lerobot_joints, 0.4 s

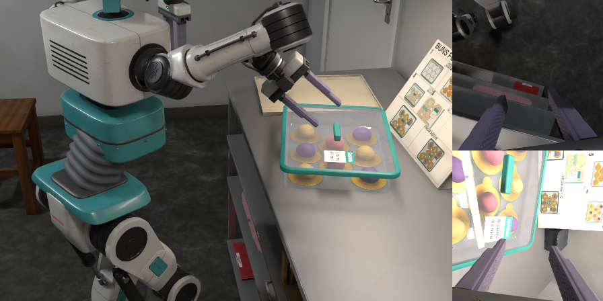R joints -30 125 26 141 -121 88 36, 420 -407 202, 50 -57 -65, 42 -49 76, 70. L joints 97 47 -79 109 100 -103 54, 419 199 198, 0 0 -100, 17 98 0, 66. Torso joints 331. Base. Camera -749 -1276 901, 60 63 -49, 73 -69 0
{"right_j1.pos": -29.7, "right_j2.pos": 124.9, "right_j3.pos": 26.0, "right_j4.pos": 141.0, "right_j5.pos": -120.8, "right_j6.pos": 87.7, "right_j7.pos": 36.1, "right_grip.pos": 55, "left_j1.pos": 96.5, "left_j2.pos": 46.8, "left_j3.pos": -79.2, "left_j4.pos": 109.4, "left_j5.pos": 99.8, "left_j6.pos": -103.0, "left_j7.pos": 54.2, "left_grip.pos": 51, "t1.pos": 331.2, "forward.pos": 0.0, "left.pos": 0.0, "turn_left.pos": 0.0}

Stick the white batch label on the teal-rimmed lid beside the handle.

{"right_j1.pos": -29.7, "right_j2.pos": 125.0, "right_j3.pos": 26.1, "right_j4.pos": 140.8, "right_j5.pos": -120.6, "right_j6.pos": 87.9, "right_j7.pos": 36.0, "right_grip.pos": 55, "left_j1.pos": 96.6, "left_j2.pos": 46.7, "left_j3.pos": -79.2, "left_j4.pos": 109.4, "left_j5.pos": 99.8, "left_j6.pos": -103.0, "left_j7.pos": 54.2, "left_grip.pos": 51, "t1.pos": 331.2, "forward.pos": 0.0, "left.pos": 0.0, "turn_left.pos": 0.0}
